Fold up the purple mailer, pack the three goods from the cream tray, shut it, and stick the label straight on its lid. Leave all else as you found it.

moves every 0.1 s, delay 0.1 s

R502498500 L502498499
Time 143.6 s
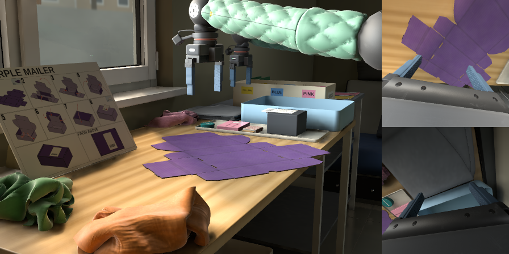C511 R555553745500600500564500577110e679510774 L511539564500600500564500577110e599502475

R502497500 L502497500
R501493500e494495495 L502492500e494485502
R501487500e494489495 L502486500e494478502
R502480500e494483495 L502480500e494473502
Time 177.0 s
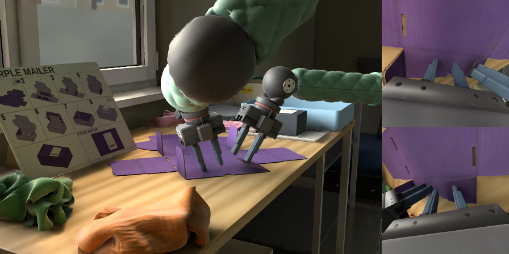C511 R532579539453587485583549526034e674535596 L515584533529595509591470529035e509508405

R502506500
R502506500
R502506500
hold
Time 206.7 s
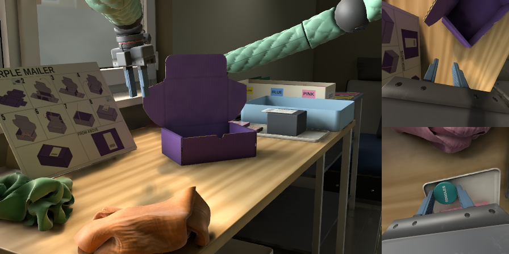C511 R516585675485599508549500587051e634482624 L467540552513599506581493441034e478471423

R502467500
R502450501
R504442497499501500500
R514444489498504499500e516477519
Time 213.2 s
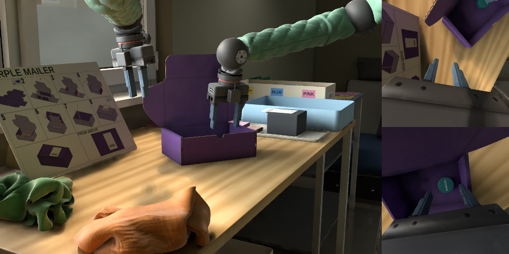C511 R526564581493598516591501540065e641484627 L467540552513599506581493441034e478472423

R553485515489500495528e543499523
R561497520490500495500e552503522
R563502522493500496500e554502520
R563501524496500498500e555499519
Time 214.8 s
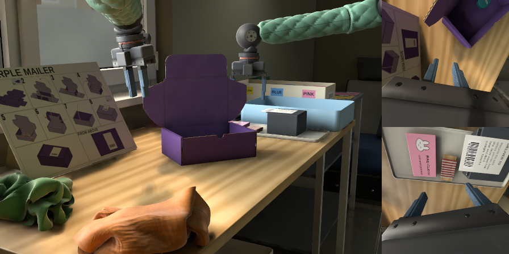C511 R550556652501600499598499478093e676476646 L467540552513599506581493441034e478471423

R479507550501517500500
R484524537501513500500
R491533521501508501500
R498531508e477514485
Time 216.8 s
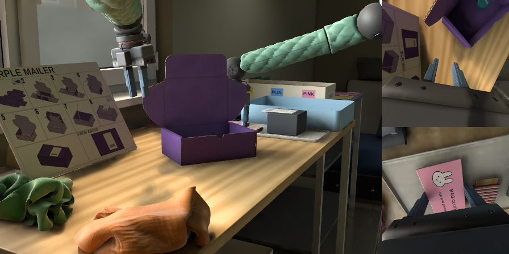C511 R541585672500600500590500456082e655488633 L467540552513599506581493441034e478471423

R501484499e492492501
R501469499
R502453500
R503445497
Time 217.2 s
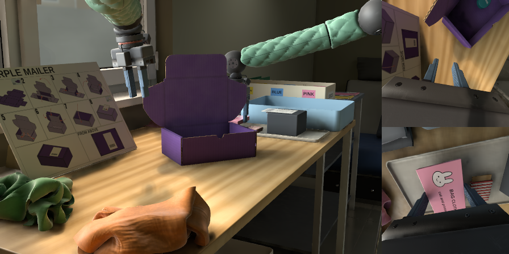C511 R541577672500600500590500456082e657484636 L467540552513599506581493441034e478471423

R507445488500496500500e509479514
R512454474500491500500e514482513
R519470461500486500500e519491510
R523489450499483499500e519501505
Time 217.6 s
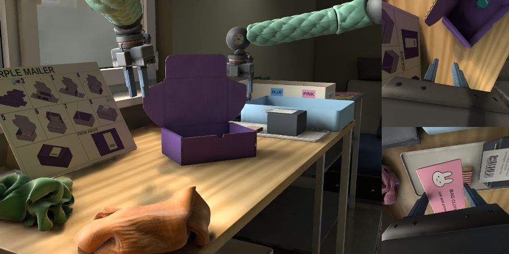C511 R544556664499600501593501464082e666475643 L467540552513599506581493441034e478471423

R525499446499482499500e518505503
R525500446499481500500e516506502
R526501444499481500500e515506501
R526502444499481500500e512506500
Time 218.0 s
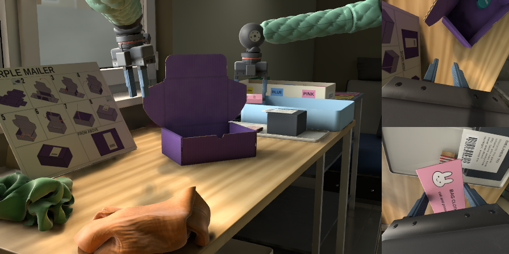C511 R554556642499600500599501490082e678475647 L467540552513599506581493441034e478471423

R525502445500481499500e508505499
R526503445500481499500e507507498
R525502443499481500500e505506498
R522502445499481500500e500505498
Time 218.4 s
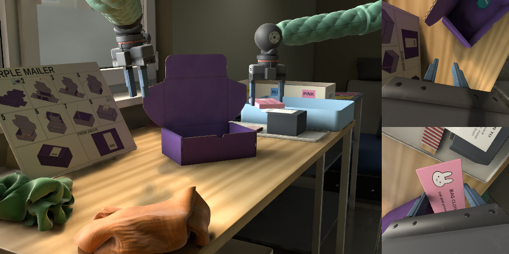C511 R564557619500600501599500517082e685477647 L467540552513599507581493441034e478471423

R510501445500483500500e486506495
R493502447500486499500e471509491
R472502457500491499500e455510486
R456502466e445510482
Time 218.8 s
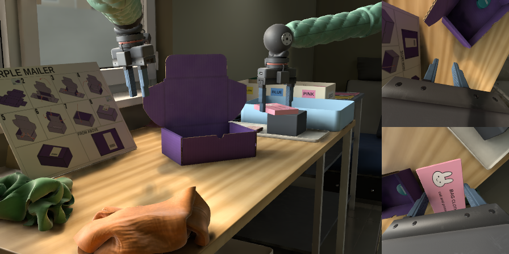C511 R565558597500600500592500539082e682479646 L467540552513599506581493441034e478471423

R448501473499499500500e444508480
R448501476e444508477
R449501477e446507474
R448502477e445506471
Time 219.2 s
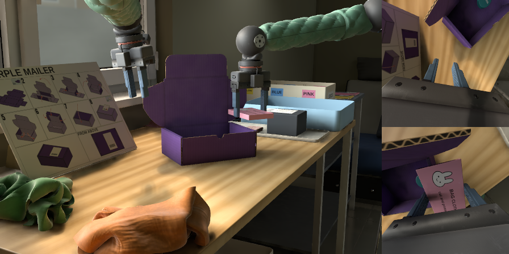C511 R543559586501600499591499541082e659482638 L467541552513599506581493441034e478472424

R446502477e444505468
R447503478e447504466
R450503479e449503464
R454503481e453502464
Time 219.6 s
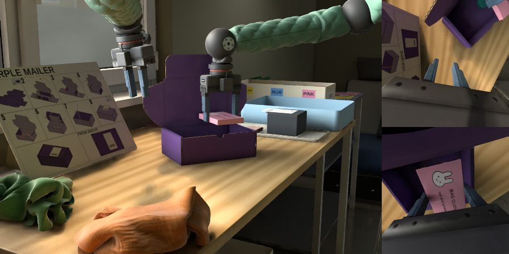C511 R520561576501600499591499541082e638484626 L467540552513599506581493441034e478472423

R464502486
R474500490
R488499495
hold
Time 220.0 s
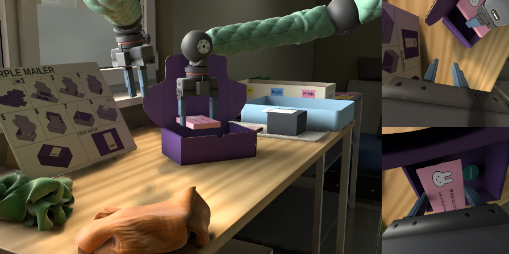C511 R505563571501600499591499541082e623484615 L467540552513599506581493441034e478472424

hold
hold
R500516500
R500534501
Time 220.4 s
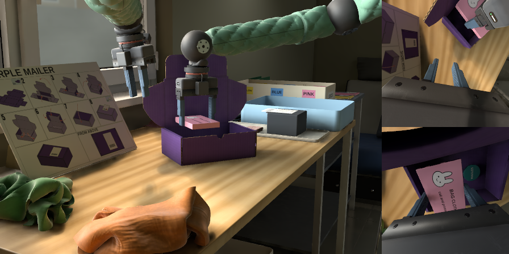C511 R505563571500600500591500541082e623484614 L467540552513599506581493441034e478472424

R500543501e493518480
R500540501501500501500
R501530501
R502521501
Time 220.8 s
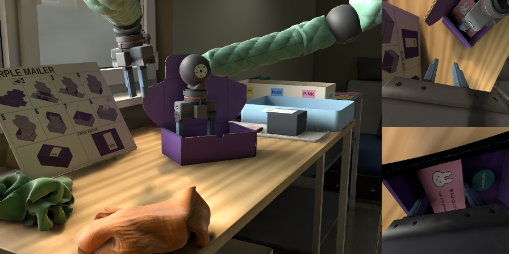C511 R504581571500600500591500541082e621491609 L467540552513599506581493441034e478472423

R502509500
hold
R501498500
hold
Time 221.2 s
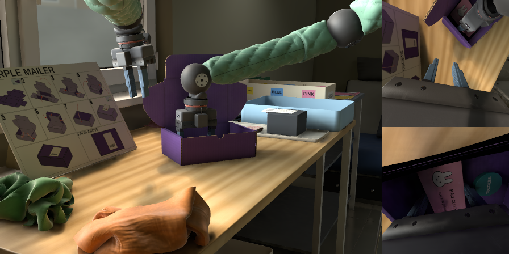C511 R505585572500600500591500541082e622494606 L467540552513599506581493441034e478472424

R501498500500500500514
R501498499
hold
hold
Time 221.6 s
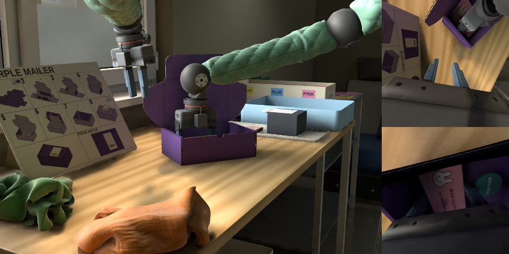C511 R504585572500600500591500541095e622494606 L467540552513599506581493441034e478472424

R502495500
R501479500
R501461500e495484508
R502448500e495477513
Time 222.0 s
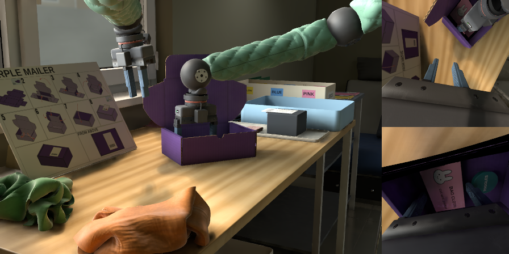C511 R504580572500600500591500541096e622493607 L467540552513599506581493441034e478472424

R505444501500500500493e498476515
R518450506e509481520
R534462512500500500484e522488526
R548482517e535496529
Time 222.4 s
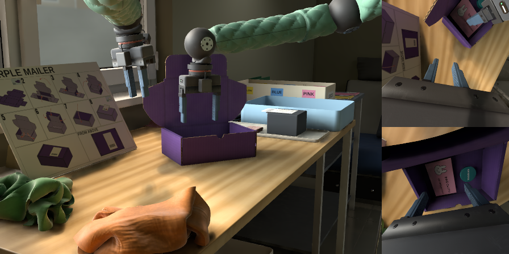C511 R509559574499600501591500540080e625483617 L467540552513599507581493441034e478472424

R556497519499500499491e541502528
R558504521e545504526
R557505521500500499495e546504523
R557504521e547502522
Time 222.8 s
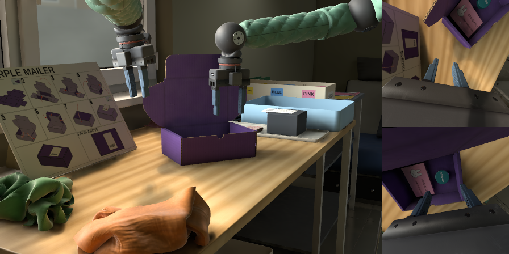C511 R532557582499600500591501541065e644482631 L467540552513599506581493441034e478472423

R557503521e548500521
R557501522e550498520
R556499525e551496518
R552497530499503500500e550494516
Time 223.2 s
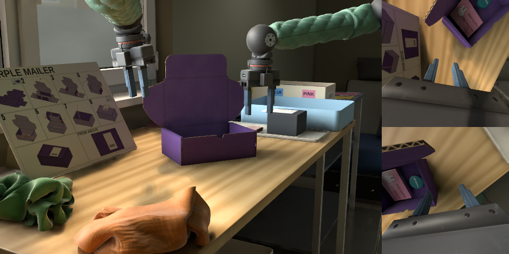C511 R555558591500600501591500541066e666481641 L467540552513599507581493441034e478471423

R544496536499508500500e546493513
R521496544500516500500
R500496553500523499500
R486496556500527499500
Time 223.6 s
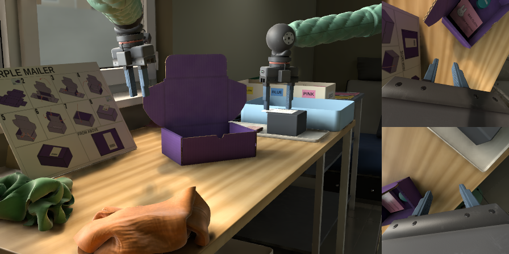C511 R569557608499600500597501525066e687478647 L467540552513599507581493441034e478471423

R481496556500528500500e490499499
R480495556500529500500e485497499
R481495558501529500500
R482497555501528500500
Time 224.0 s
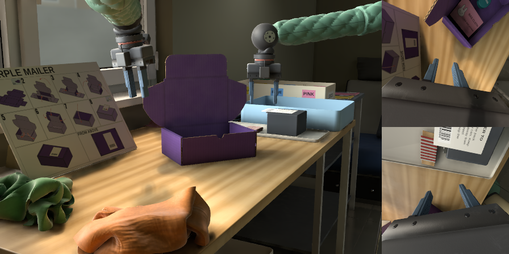C511 R560556632500600499599499483066e685478647 L467541552513599506581493441034e478472423

R482502552501527501500
R487516538501520501500e477510491
R492531523501512500500e479513489
R496533510e482515489
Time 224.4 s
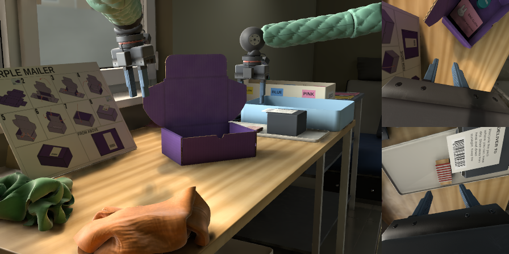C511 R554560652500600499588499452066e679480645 L467540552513599506581493441034e478471423

R500526503501502501500e487513491
R501513499
hold
hold
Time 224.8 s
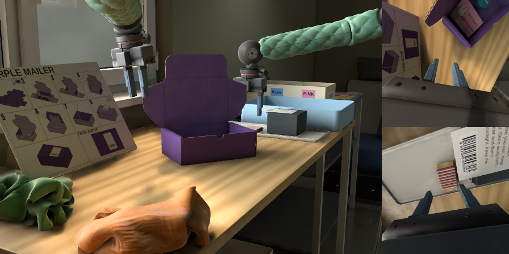C511 R553570653500600500586500448066e677484642 L467540552513599506581493441034e478471423

hold
R503517497500500500497
R505534495
R506536494
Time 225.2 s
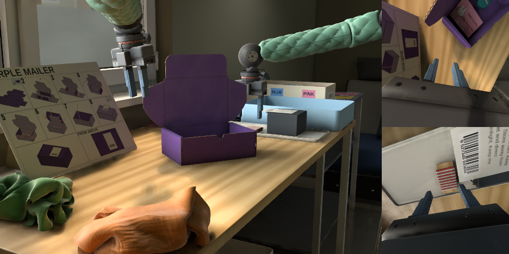C511 R554575653500600500586500449063e676485641 L467540552513599506581493441034e478471423

R504527496e490513490
R503514498
R502504498500500500478
hold
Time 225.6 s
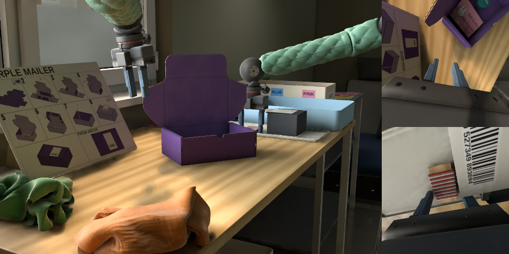C511 R555585652500600500586500449052e675491638 L467540552513599506581493441034e478471423

hold
hold
R501497500
R497485502
R493471504
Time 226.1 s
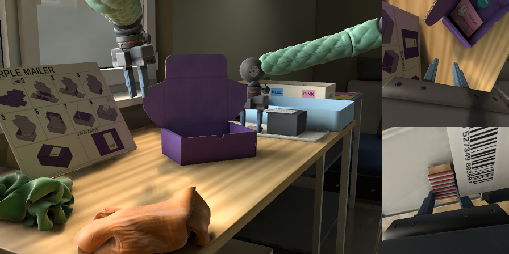C511 R555584651500600500586500449050e675491638 L467540552513599506581493441034e478471423

R489456506e486482506
R488448506500499500500e485477508
R492446500500492500500e489476509
R499453490500483500500e496481508
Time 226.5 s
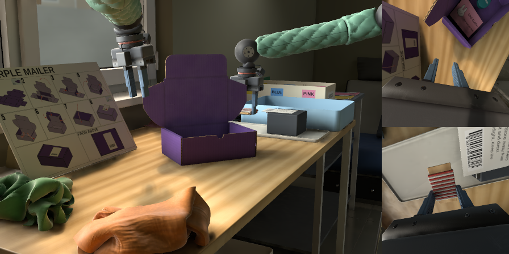C511 R550566654500600500587500450050e674483642 L467540552513599506581493441034e478471423

R510471478500475500500e504487507
R520489468500469500500e511494505
R526500458499467500500e514498504
R527502452499470500500
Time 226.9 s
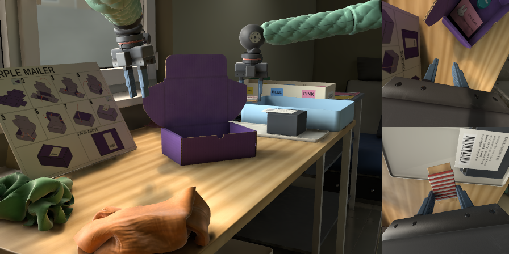C511 R554556643499600501599501486050e678477646 L467540552513599506581493441034e478471423

R526502447500474499500
R524501445500479499500e506504499
R521500444499483500500e502505498
R518500444499484500500e498506497
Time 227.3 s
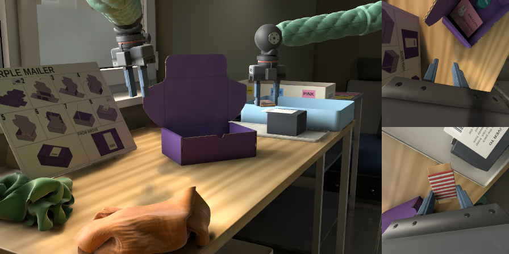C511 R564557621500600501598500522050e686477647 L467540552513599507581493441034e478471423

R506501444500486500500e484508494
R490501447500489500500e468509490
R471501454500494499500e454511486
R458501463499497500500e446511482
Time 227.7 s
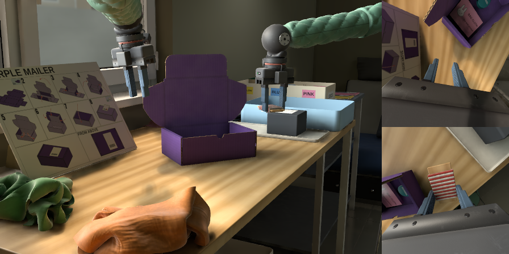C511 R564558599500600500592500540050e681479645 L467540552513599506581493441034e478471423

R450502468e443511478
R450501472e444508476
R450502473e444508473
R450502474e445506471
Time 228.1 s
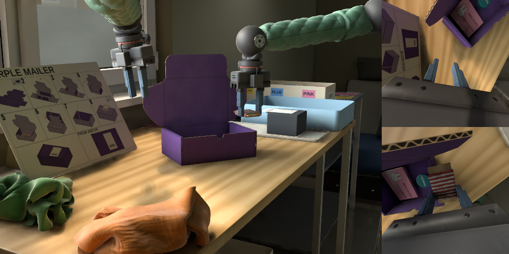C511 R542559586500600499591500541050e659483637 L467541552513599506581493441034e478471423

R449503473e444506467
R449503475e446504466
R452503477
R455502479
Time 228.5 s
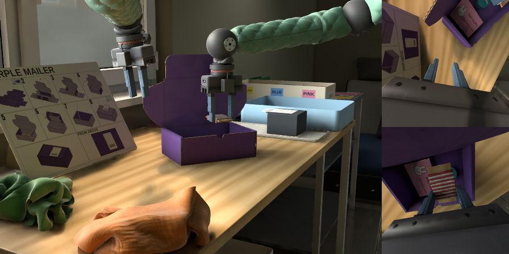C511 R520562575500600499591500541050e638485626 L467540552513599506581493441034e478471423

R465501484
R477500488
R488499494
R497498498
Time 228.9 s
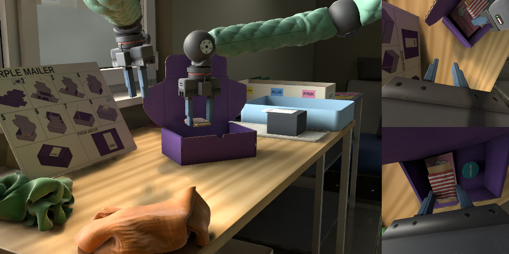C511 R506563568500600499591500541050e624486615 L467540552513599506581493441034e478472424

hold
hold
R501514500e492504490
R501529499
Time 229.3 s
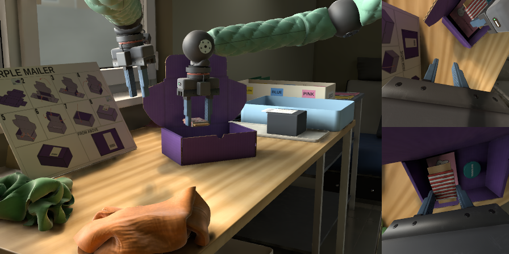C511 R506563569500600500591501541050e623486614 L467540552513599506581493441034e478472424

R501536499
R501532500501500500500
R502526499
R502516499
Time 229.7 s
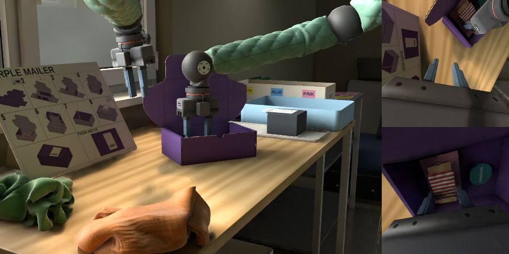C511 R506578568500600500591500541050e623491609 L467540552513599506581493441034e478472423

R502507500
hold
R501499500
hold
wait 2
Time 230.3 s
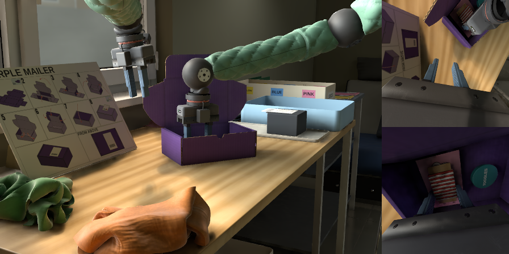C511 R506581568500600500591500541050e623494607 L467540552513599506581493441034e478472424

R502499500500501500514
hold
R501499500500500500500
hold
R501487499e493493499
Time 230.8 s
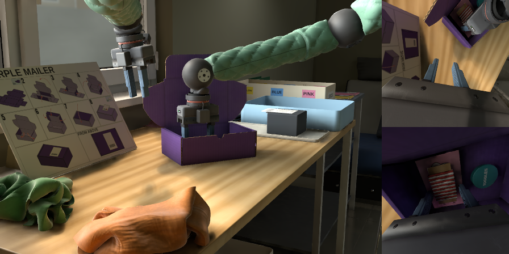C511 R506582569500600500591500541064e623494607 L467540552513599506581493441034e478472424

R502469500e494486506
R503452501500499500500e496480511
R506444502500497500500e498477515
R516444505500491500494e506476521
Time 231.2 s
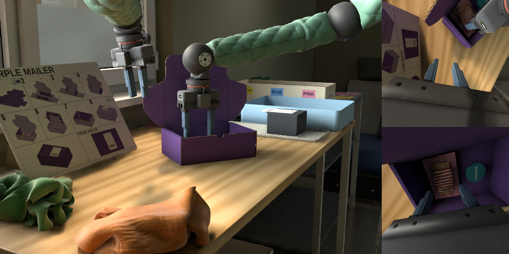C511 R506568569500600500591500542064e623489612 L467540552513599506581493441034e478472424

R531451512500482500500e517476529
R543461517500474500487e527477534
R550471520500470500500e533479534
R554476521500468499494e537479534 L504493504501505500500
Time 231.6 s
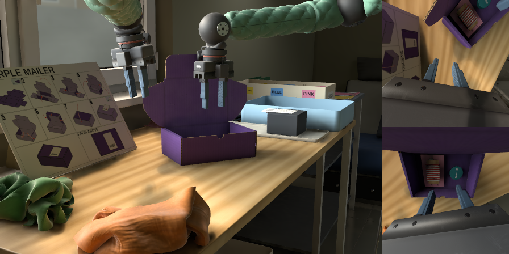C511 R520549574499600501575500566051e632478625 L467540552513599507581493441034e478472424

R553478522500467499500e538478531 L509482512503514499500
R547478521500467500495e536479527 L513474521504523498500
R539476522499466502500e536477525 L514467528506529498500
R528476521499466505497e532478521 L511472534506527498500
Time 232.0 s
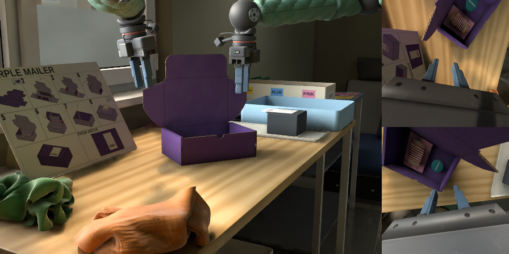C511 R540540583498600500536500593040e650468640 L471533559517598507564495423034e477473427

R517476519499467507500 L503482538504521498500
R509476519499468509500 L497493535502513499500
R503476521499468510500 L494500528501506500500
R498480526499471509497 L494502516
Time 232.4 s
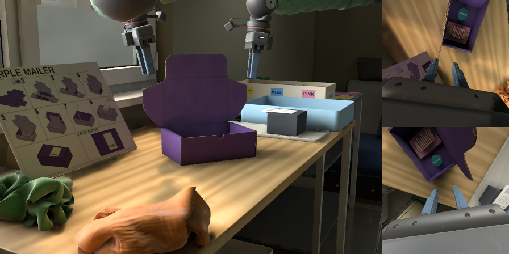C511 R546530592487599496489503599037e664459648 L471527573521597507541498409034e476479442

R494487532499476507500e514492506 L498500506
R491495532499485505500e505497502
R490501528500493503500e498502499 L502498499
R493504518e495503498
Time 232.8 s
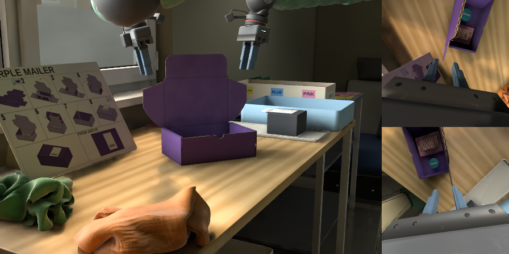C511 R543526605481598489460502592034e672455652 L470527576521597507540498409034e477481447

Re495504498 L501499500
hold
hold
hold
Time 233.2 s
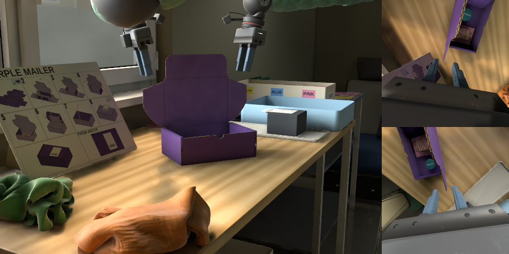C511 R541528608480597490459502591034e672455652 L470528577521597507541498409034e477481447

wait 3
L502498499
hold
hold
L501498499
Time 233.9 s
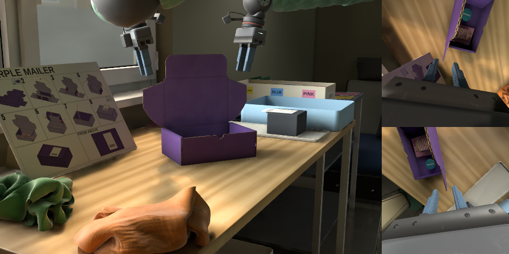C511 R541528608480597490459501591034e672455652 L470528576521597507541498409034e477481447

R501501499500500500497 L502501499500500500497
R498516497500501500500 L505517501
R495532495500502500500 L509532503501501500500
R494535495500502500500 L509535503
R496529496500502501500e489516492 L507527501
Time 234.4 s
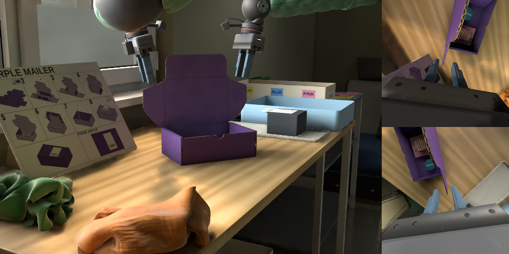C511 R540535607480598490461502592031e670459650 L472535577522597508540498408031e478484447

R498514498e492508495 L505514500
R501503499501500500469e493506496 L503503500500500501469
R502498499501500500500e495504497
R502498499e495502498
